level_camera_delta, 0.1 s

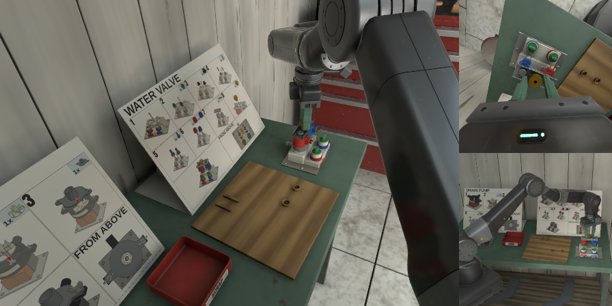R 172 486 738, 0 100 0, -2 0 -100, 32. Camera 596, -4 62 78, 100 7 0

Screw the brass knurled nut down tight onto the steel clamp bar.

R500500500500441500500
